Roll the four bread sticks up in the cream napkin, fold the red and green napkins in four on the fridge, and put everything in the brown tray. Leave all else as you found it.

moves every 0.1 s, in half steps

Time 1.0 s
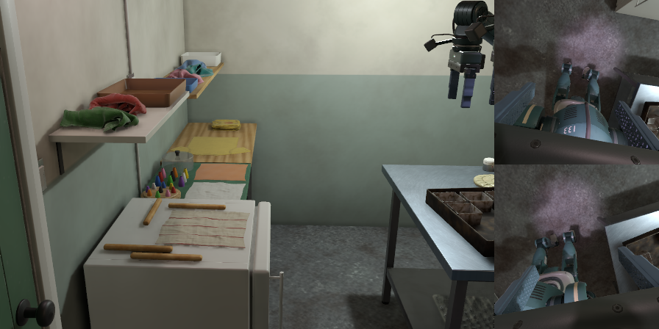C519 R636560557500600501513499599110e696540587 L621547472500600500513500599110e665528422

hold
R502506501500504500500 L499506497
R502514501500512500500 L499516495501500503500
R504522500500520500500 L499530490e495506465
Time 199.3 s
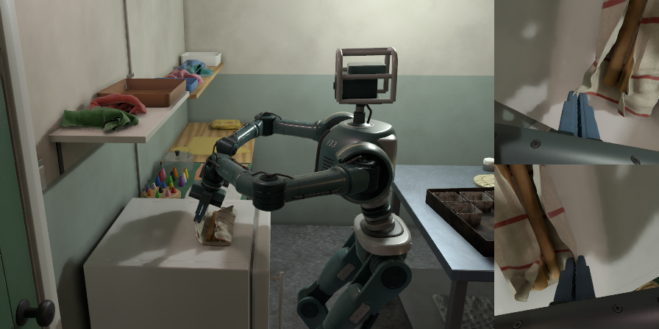C519 R461673663466594502406466507002e519616726 L458672616465594502594535493002e515619549

R460530502499500490500 L459532504499500490500
R461534503499500490500 L461534503499500490500
R464536502500500493500 L466538503500500493500
R469540501500500493500 L469540501500500493500
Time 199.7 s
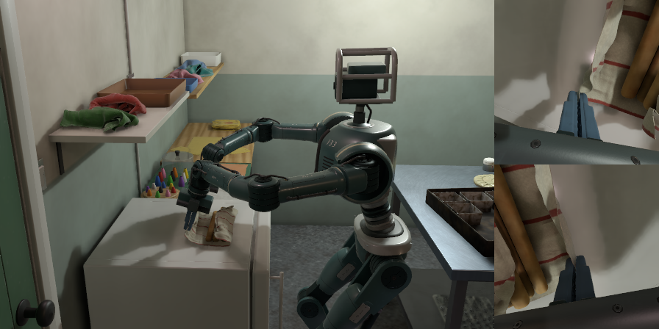C519 R453680664472596502404472507002e516620720 L450679617472596502596528493002e512623556

R474544501500500493500 L474544501500500493500
R476544502 L476544502
R483536502499500497500 L483536502499500497500
R490526501 L490526501499500497500e495504516
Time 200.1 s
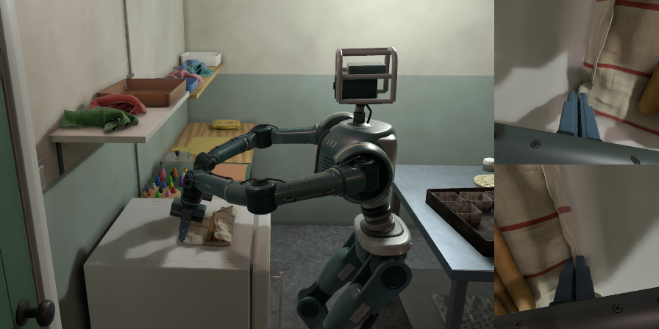C519 R449689664476597502403476507002e515625715 L445688617476597502597525493002e510627561

R496512500e496502491 L496512500
Re498492496
R500500500 L500500500
R500502500501500498500
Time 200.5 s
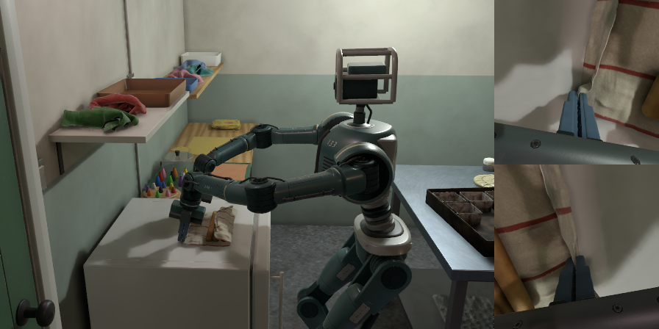C519 R448690664475597502403475507002e515625714 L445689617476597502597524493002e510627562

hold
hold
hold
R496500500499500502500 L496500500
R490500501500500504500 L488500500501500503500
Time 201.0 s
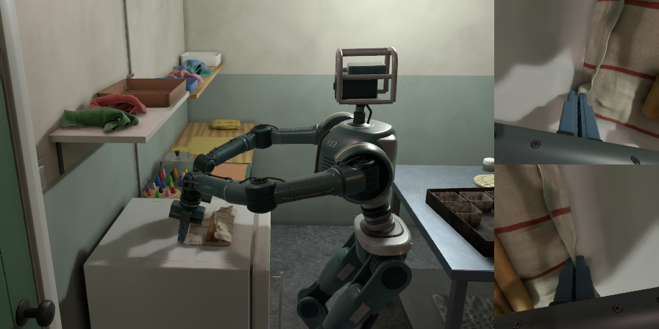C519 R448690664475597502403475507002e515625714 L445689617476597502597524493002e510627562

R485502503500500504500 L485502503501500505500
R481504501501500505500 L483502502500500507500
R479502500500500507500 L481502501500500507500
R479502500500500507500 L478502501500500507500
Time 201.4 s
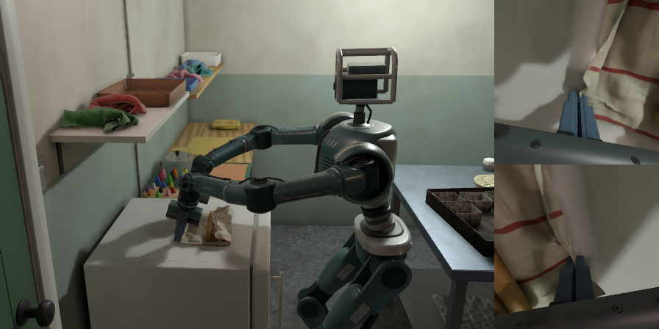C519 R444690664471596502405471507002e515626712 L441689618471596502595529493002e510627564

R478502501499500509500 L478502501499500509500
R480502502501500510500 L480500502501500510500
R485500503500500507500 L483500502500500507500
R490500501500500504500 L488500500500500504500
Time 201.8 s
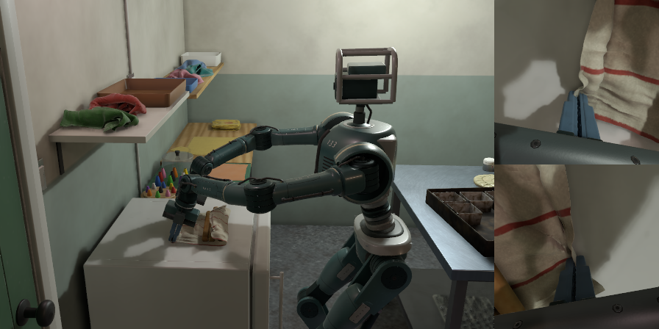C519 R440690665465594502406465507002e514626711 L436689618465594502594535493002e510628565

R493502500 L495502501501500503500
R497502501
hold
hold
hold
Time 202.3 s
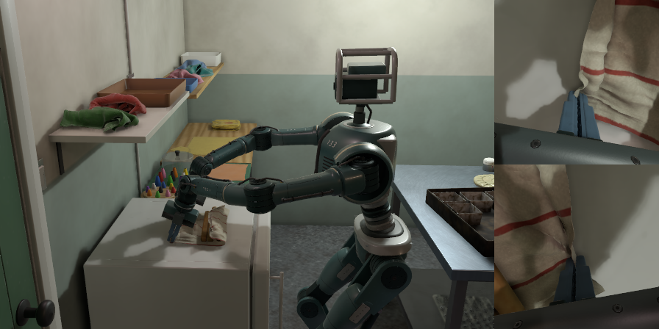C519 R439690665464593502407464507002e514626711 L436690618464593503593536493002e510628565

R497498501501500503510 L497498501499500502510
R493498500501500505518 L493498500500500504518
R486496501499500509500 L486496501501500510500
R478494501501500510528 L481494501501500510516
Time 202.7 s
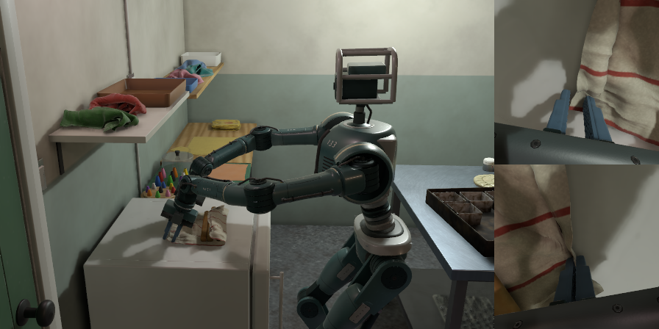C519 R437690665460592503409460507002e515626712 L434689618460591503591540493024e510628565

R477490503501500510500 L478490501501500510500
R479482500500500507531 L479482504500500507504
R493464500500500500500 L493464500500500500500
R513448498500500493500 L513446498500500493500
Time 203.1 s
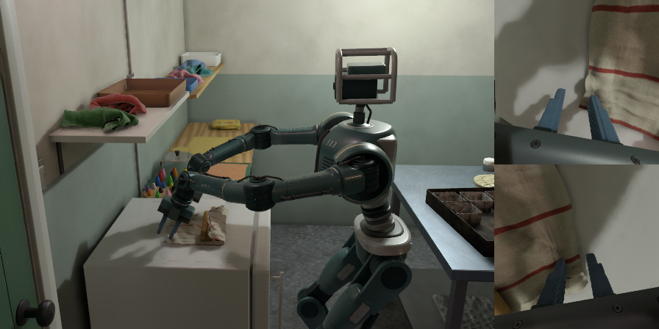C519 R434684665458591503410458507032e514625711 L431683618458591503590542493032e509627566

R535440500498500483500 L534438497498500483500
R552444498499500474500 L550444497497500473500
R565450496499500469500 L564450498499500469500
R575458495499500469500e505468515 L573458494499500469500e504470481
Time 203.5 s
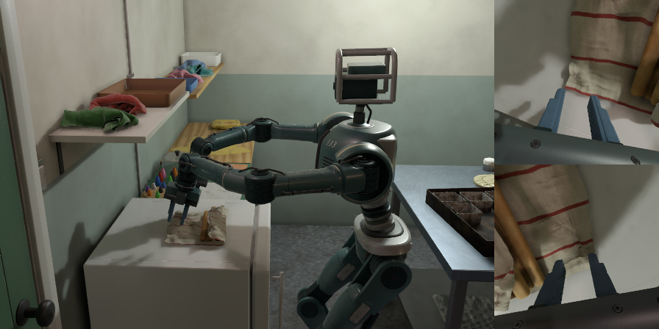C519 R446673664475597502403475507033e514619713 L443671618475597502597525493032e509620563

R579466495498500468500e506470517 L580466494497500470500
R576474496498500471500e506482517 L577472494497500470500
R565482496498500476500 L565482496498500476500
R548490498499500481500 L545490494498500483500
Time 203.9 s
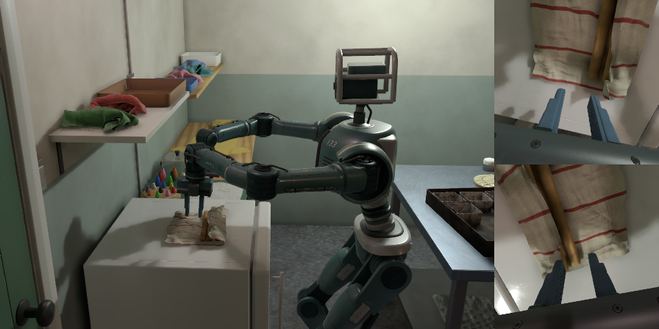C519 R461667664494600500400494507033e516614717 L458666616493600500599507492032e510616560

R524498498 L524498498499500490500
hold
hold
L500502500
L503502499
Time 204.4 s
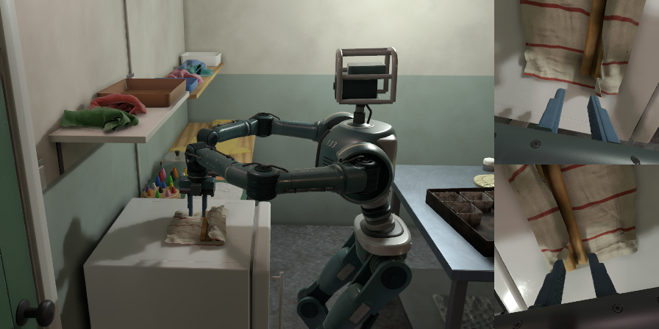C519 R463667663496600500400496507033e516614717 L459666616496600500600504492032e511616559

L512510500501500498500
L524518503499500497500
L534526501500500496500
L537530501500500496500
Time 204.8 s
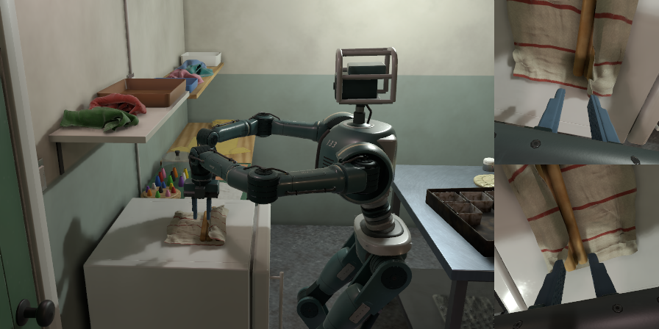C519 R463667663496600500400496507033e516614717 L464669616498600500600502492032e511618557

L530532501
L518532501499500497500
L511532502
L506532501
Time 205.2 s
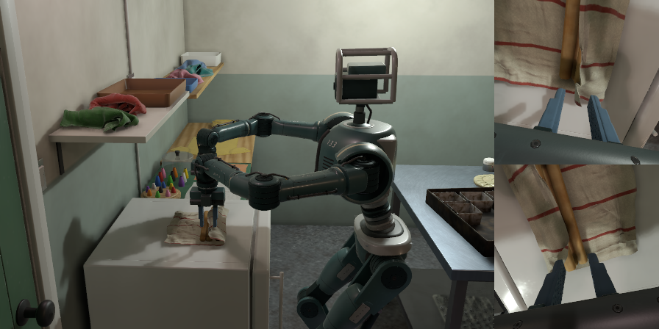C519 R463667663496600500400496507033e516614717 L469676617500600500600500492032e512622555

L503524499
L501516498
hold
hold
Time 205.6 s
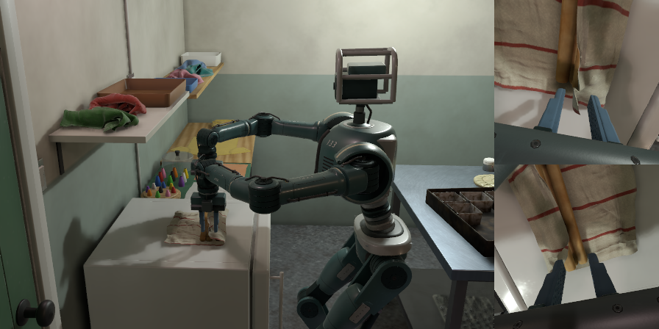C519 R463667663496600500400496507033e516614717 L469680617500600500600500492032e512624555

hold
L500500500500500500492
hold
L500500500500500500492
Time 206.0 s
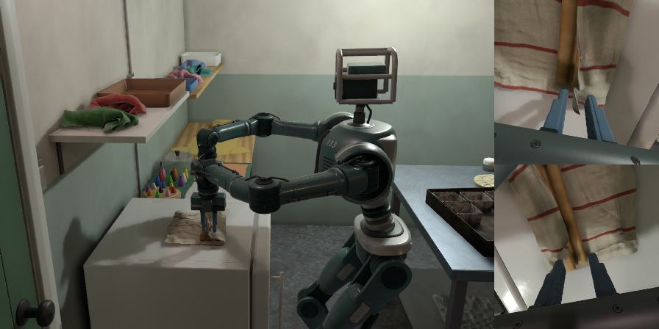C519 R463667663496600500400496507033e516614717 L469680617500600500600500492020e512624555

L500500500500500500492
L500500500500500500492
L500500500500500500493
L500500500500500500495
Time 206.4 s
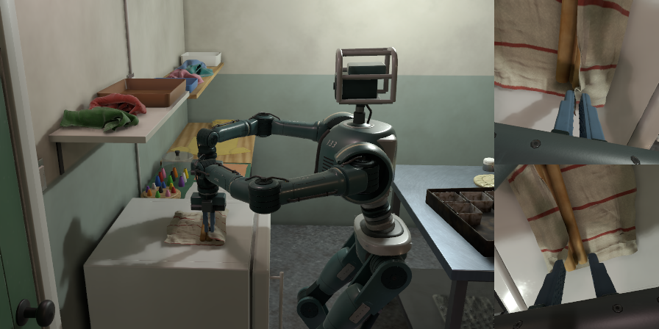C519 R463667663496600500400496507033e516614717 L469680616500600500600500492005e512624555

L500500500500500500497
L500500500500500500497
hold
hold
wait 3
